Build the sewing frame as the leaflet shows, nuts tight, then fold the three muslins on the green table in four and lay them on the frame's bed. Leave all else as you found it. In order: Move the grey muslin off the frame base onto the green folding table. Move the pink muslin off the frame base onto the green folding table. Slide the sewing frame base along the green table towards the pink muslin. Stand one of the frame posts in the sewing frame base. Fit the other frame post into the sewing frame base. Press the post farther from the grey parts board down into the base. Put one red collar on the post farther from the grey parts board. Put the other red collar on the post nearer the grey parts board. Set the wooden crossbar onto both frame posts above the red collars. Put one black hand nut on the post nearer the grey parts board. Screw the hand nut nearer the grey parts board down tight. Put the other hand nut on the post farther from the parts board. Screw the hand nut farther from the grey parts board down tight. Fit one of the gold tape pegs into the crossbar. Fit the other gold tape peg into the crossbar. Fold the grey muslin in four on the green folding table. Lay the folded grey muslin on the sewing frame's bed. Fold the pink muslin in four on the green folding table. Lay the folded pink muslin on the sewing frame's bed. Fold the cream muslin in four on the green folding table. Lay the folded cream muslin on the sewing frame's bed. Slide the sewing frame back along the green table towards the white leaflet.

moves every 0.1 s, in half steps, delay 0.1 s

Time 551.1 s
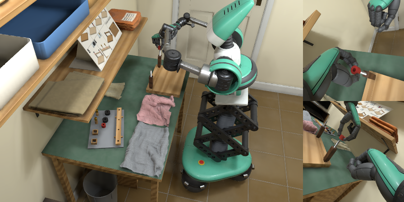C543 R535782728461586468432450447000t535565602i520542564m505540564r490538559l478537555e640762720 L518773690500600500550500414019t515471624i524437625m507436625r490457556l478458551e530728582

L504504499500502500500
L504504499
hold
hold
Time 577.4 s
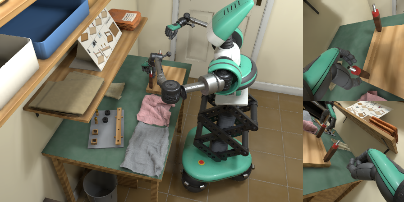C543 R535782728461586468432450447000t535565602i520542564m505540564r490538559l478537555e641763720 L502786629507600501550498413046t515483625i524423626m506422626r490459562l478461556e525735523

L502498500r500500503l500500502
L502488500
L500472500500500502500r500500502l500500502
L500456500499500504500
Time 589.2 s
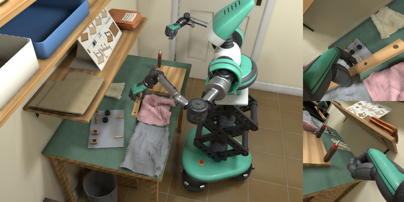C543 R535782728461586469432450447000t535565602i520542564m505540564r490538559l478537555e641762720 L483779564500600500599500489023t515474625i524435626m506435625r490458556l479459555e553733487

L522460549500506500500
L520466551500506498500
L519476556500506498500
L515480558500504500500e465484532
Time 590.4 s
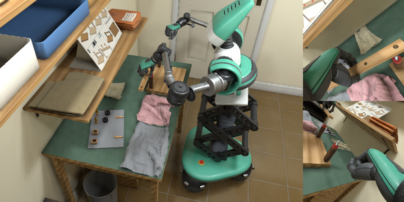C543 R535782728461586469432450447000t535565602i520542564m505540564r490538559l478537555e641762720 L495766602500600500598500480023t515474625i524435626m506435625r490458556l479459555e532725509

L519492570e473484561
L519494568500504500500e475492563
L519496568e479488562
L519500568
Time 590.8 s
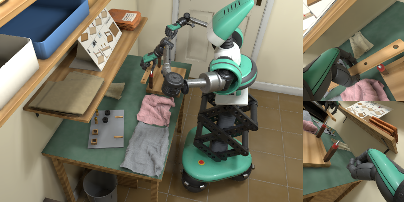C543 R535782728461586469432450447000t535565602i520542564m505540564r490538559l478537555e641762720 L499764616500600500597500478023t515474625i524435626m506435625r490458556l479459555e527722522

L517498570502502502500
L519500570
L519502570500502500500
L519502570500502500500
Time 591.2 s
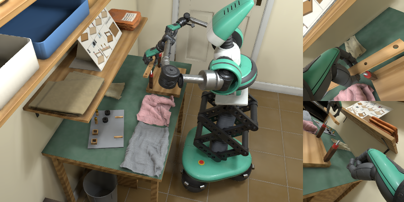C543 R535782728461586469432450447000t535565602i520542564m505540564r490538559l478537555e641762720 L503765631500600500597500476023t515474625i524435626m506435625r490458556l479459555e523721536

L517502570e498492567
L517502568
L516504564500502500500
L515508558
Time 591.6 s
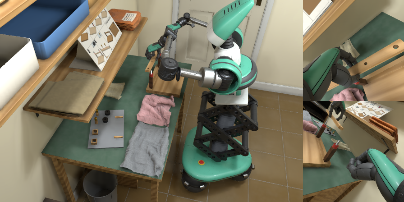C543 R535782728461586469432450447000t535565602i520542564m505540564r490538559l478537555e641762720 L506766645500600500597500476023t515474625i524435626m506435625r490458556l479459555e523720551

L512510551502502502500
L511514543
L510520535
L508522527500500500500
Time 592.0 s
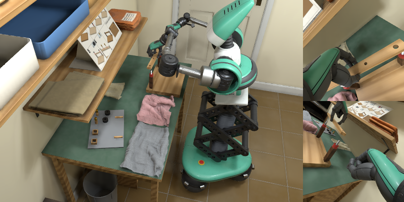C543 R535782728461586469432450447000t535565602i520542564m505540564r490538559l478537555e641762720 L509768655500600500597501475023t515474625i524435626m506435625r490458556l479459555e524721561

L505520521
L504516515
hold
L502502502
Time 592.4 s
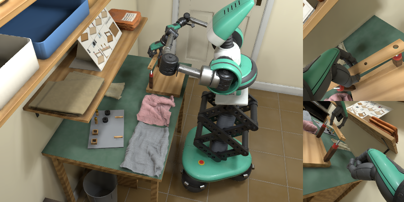C543 R535782728461586468432450447000t535565602i520542564m505540564r490538559l478537555e641762720 L510772660500600500597500475023t515474625i524435626m506435625r490458556l479459555e524724566

hold
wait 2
L500500498
L500502498502500500500
L500502498502498500500e500496498
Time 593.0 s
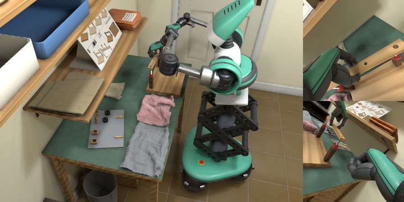C543 R535782728461586468432450447000t535565602i520542564m505540564r490538559l478537555e641762720 L510773660500600501597500475023t515474625i524435626m506435625r490458556l479459555e524724567

L502502500502498500500e500496498
L502502500502498502500e500498498
L500504500502498502500
L500504498502498502500
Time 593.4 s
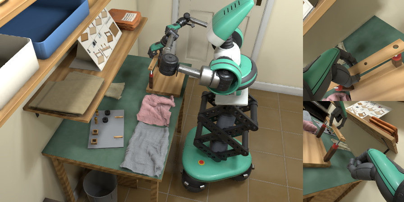C543 R535782728461586468432450447000t535565602i520542564m505540564r490538559l478537555e641763720 L510774660499600502597501476023t515474625i524435626m506435625r490458556l479459555e524724566

L502504498502498500500
hold
hold
L500498500
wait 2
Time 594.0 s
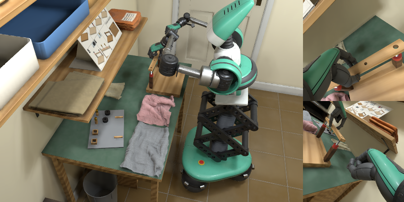C543 R535782728461586468432450447000t535565602i520542564m505540564r490538559l478537555e641762720 L510774659499600503597502477023t515474625i524435626m506435625r490458556l479459555e524724566

hold
L502500500
L502502500
L502504500
L500504500
L500506500
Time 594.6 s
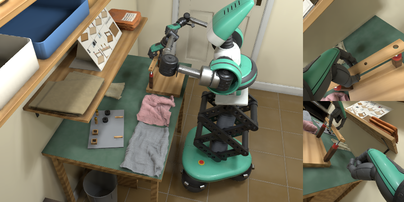C543 R535782728461586468432450447000t535565602i520542564m505540564r490538559l478537555e641762720 L510775659499600503597502477023t515474625i524435626m506435625r490458556l479459555e524724566

L500506500
L502506500
L502504500
L500504500
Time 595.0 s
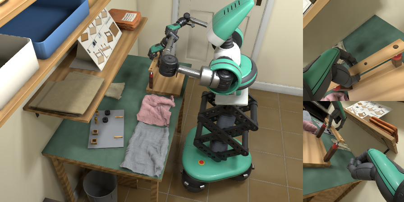C543 R535782728461586468432450447000t535565602i520542564m505540564r490538559l478537555e641762720 L511776659499600503597501477023t515474625i524435626m506435625r490458556l479459555e524725566

L500504500
L500504500
L500504500
hold
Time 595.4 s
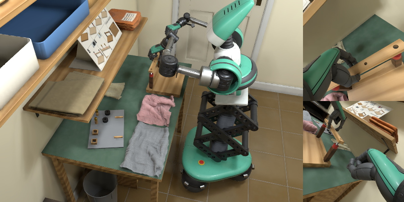C543 R535782728461586468432450447000t535565602i520542564m505540564r490538559l478537555e641762720 L511777660499600503597501477023t515474625i524435626m506435625r490458556l479459555e524726566

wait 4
L502498498
hold
hold
L500498500
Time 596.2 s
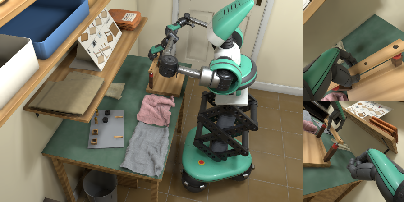C543 R535782728461586468432450447000t535565602i520542564m505540564r490538559l478537555e641762720 L511778659499600503597502477023t515473625i524435626m506435625r490458556l479459555e524726566

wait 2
L500500500
L500504500
L502508500
L502510500
L500510500
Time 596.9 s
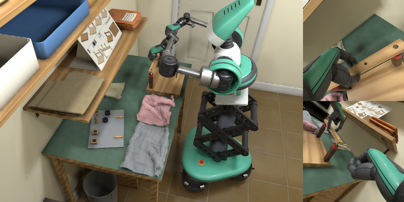C543 R535782728461586468432450447000t535565602i520542564m505540564r490538559l478537555e641762720 L511779659499600503597502477023t515473625i524435626m506435625r490458556l479459555e524726566

L500510498
L500510498
L502510500
L500510500
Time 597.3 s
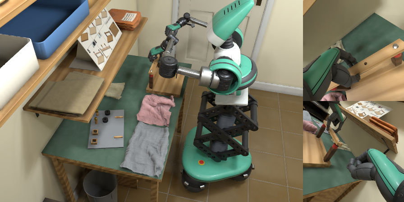C543 R535782728461586468432450447000t535565602i520542564m505540564r490538559l478537555e641762720 L510781659499600503597501477023t515473625i524435626m506435625r490458556l479459555e524727566

L500508500
L500508500
L502506500
hold
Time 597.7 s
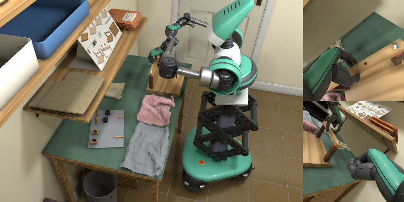C543 R535782728461586468432450447000t535565602i520542564m505540564r490538559l478537555e641762720 L510783659499600503597502477023t515473625i524435626m506435625r490458556l479459555e524729566

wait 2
L500500500t501494499i499503499m500503499
L500498500t500501500i500501500m500501500
Li500499500m500499500
Lt500501500i500498500m500498500
Lt500502500i500497500m500497500
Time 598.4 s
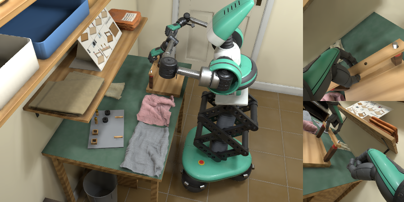C543 R535782728461586468432450447000t535565602i520542564m505540564r490538559l478537555e641762720 L510783659499600503597502477026t515475625i524434627m506434626r490458556l479459555e524729566

Lt500503500i500497500m500497500
Lt500507499i500491499m500492499r500500503l500500502
Lt500511500i499487499m500488500r500501504
Lm500490500r500503504l500501502
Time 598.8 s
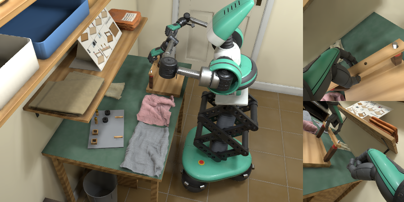C543 R535782728461586468432450447000t535565602i520542564m505540564r490538559l478537555e641762720 L511783659499600503597502477033t515478625i524430626m506430625r490458557l479459555e524729566

Lr500501505l500500502
Lt500502500i500499500l500500502
Lr500500504l500500502
L500498500
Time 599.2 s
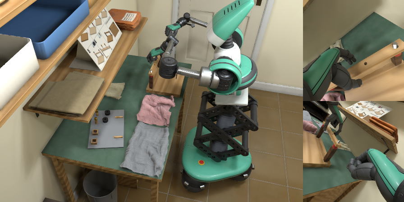C543 R535782728461586468432450447000t535565602i520542564m505540564r490538559l478537555e641762720 L511783659499600503597502477052t514487625i523419626m507420626r490459563l479460558e524729566

L500488500r500500502l500501501
L500476500e502482498
L500464498r500500501
L500456498
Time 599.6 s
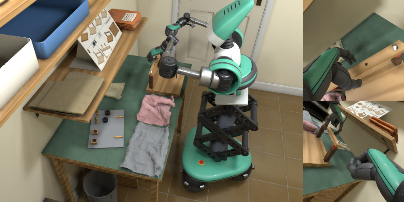C543 R535782728461586468432450447000t535565602i520542564m505540564r490538559l478537555e641762720 L511781660499600503597501477052t514487625i524420626m507420626r490460565l478460559e524727566

L502456498
L499458494500502500500
L497464478498506500500
L491470455498508500500
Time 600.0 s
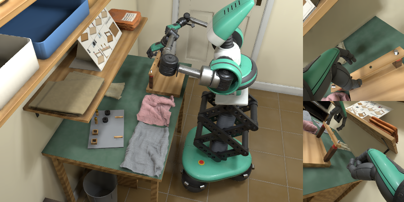C543 R535782728461586468432450447000t535565602i520542564m505540564r490538559l478537555e641762720 L511772659499600503597502476052t514487625i524420626m507420626r490460566l478461560e524723565

L487476429498508498500e490486427
L484482411496510499500
L482490410496510499500
L480494414498508498500
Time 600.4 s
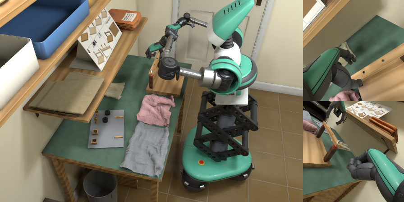C543 R535782728461586468432450447000t535565602i520542564m505540564r490538559l478537555e641762720 L508767646499600502596501470052t514487625i524420626m507420626r490460566l478461560e522721551

L479500420498508498500
L480504422498508500500e511506417
L478508425500508500500e517506416
L476510423500506500500
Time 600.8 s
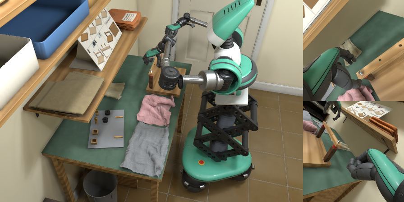C543 R535782728461586468432450447000t535565602i520542564m505540564r490538559l478537555e641762720 L504767629500600500593501464052t514487625i524420626m507420626r490460566l478461560e523723533

L474512425500506500500
L474518427498506498500
L473516431498508498500
L474518435500508500500
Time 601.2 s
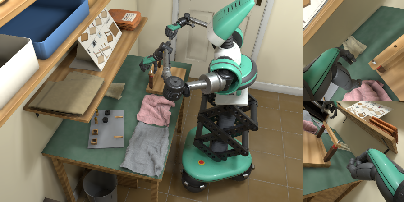C543 R535782728461586468432450447000t535565602i520542564m505540564r490538559l478537555e641762720 L498770614500600501592501460052t514487625i524420626m507420626r490460566l478461560e528726517

L472524440500506500500
L471532442500506500500
L469540444500506500500e530514457
L467548444500506500500
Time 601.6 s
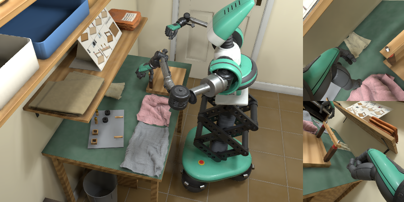C543 R535782728461586468432450447000t535565602i520542564m505540564r490538559l478537555e641762720 L492775601500600500590500455052t514487625i524420626m507420626r490460566l478461560e535730505

L463554447500506500500
L462556449500506500500
L460556452500506500500
L458558454500506500500
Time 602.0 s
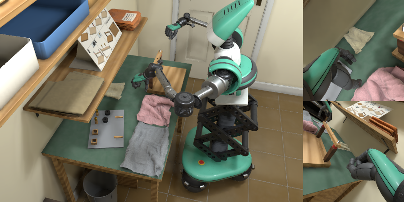C543 R535782728461586468432450447000t535565602i520542564m505540564r490538559l478537555e641762720 L485785590500600500587500451052t514487625i524420626m507420626r490460566l478461560e540734498

L457556458500506500500
L455552460500506502500
L454542463500506502500
L452536465500506500500
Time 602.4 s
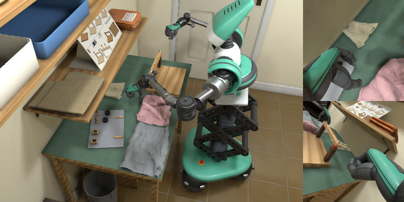C543 R535782728461586469432450447000t535565602i520542564m505540564r490538559l478537555e641762720 L476797581500600501585500447052t514487625i524420626m507420626r490460566l478461560e542737496

L445530470500506500500e486502514
L435526474500508500500
L426520477500508502500
L422518482500506502500
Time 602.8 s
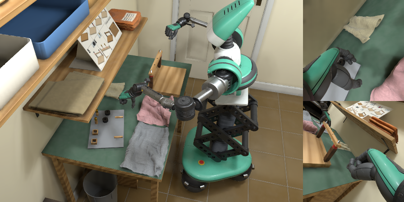C543 R535782728461586469432450447000t535565602i520542564m505540564r490538559l478537555e641762720 L464804575501600500582500443052t514487625i524420626m507420626r490460566l478461560e540738498

L423514488498506502500
L426510491
L432510493500502500500
L438508494
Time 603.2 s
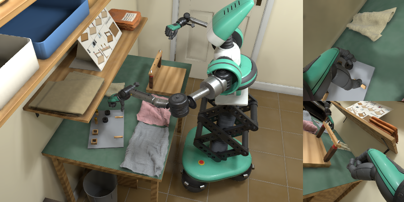C543 R535782728461586469432450447000t535565602i520542564m505540564r490538559l478537555e641762720 L448807572500600500580500440052t514487625i524420626m507420626r490460566l478461560e534741507

L447504498
L456502501498500502500
L465502499
L474500500
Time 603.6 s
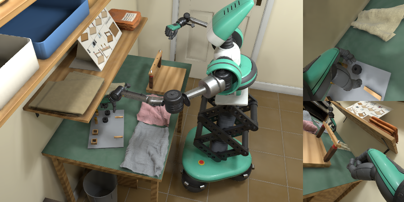C543 R535782728461586469432450447000t535565602i520542564m505540564r490538559l478537555e641762720 L437809571501600500579500439052t514487625i524420626m507420626r490460566l478461560e529744517

L486500500
hold
hold
hold
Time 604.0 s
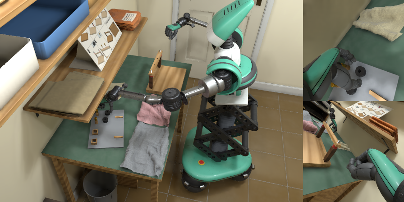C543 R535782728461586469432450447000t535565602i520542564m505540564r490538559l478537555e641762720 L434809571500600500580500439052t514487625i524420626m507420626r490460566l478461560e527745521

L500504500
L500510500
L500516500
L498518500
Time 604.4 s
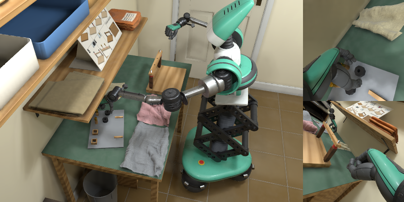C543 R535782728461586468432450447000t535565602i520542564m505540564r490538559l478537555e641762720 L434810571500600500580500439052t514487625i524420626m507420626r490460566l478461560e527746521

L498520500
L500520500e497504509
L500518500e499502506
L498512500
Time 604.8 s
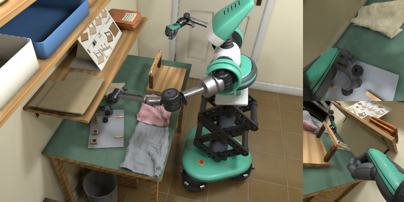C543 R535782728461586469432450447000t535565602i520542564m505540564r490538559l478537555e641762720 L433815572500600500580500439052t514487625i524420626m507420626r490460566l478461560e527748522

L500508500
L500502500
hold
hold
Lt501497500i500503500m500503500
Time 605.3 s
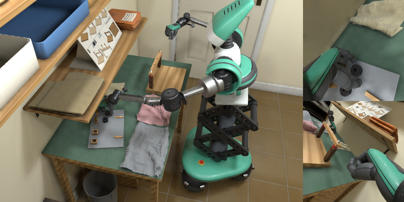C543 R535782728461586468432450447000t535565602i520542564m505540564r490538559l478537555e641762720 L433816572500600500580500439052t514487625i524420626m507420626r490460566l478461560e527748523

Lt501495500i500505500m500505500
Li500505500m500505500
Lt500495500i500506500m500505500
Lt500495500i500506500m500505500
Lt500495500i500506500m500505500
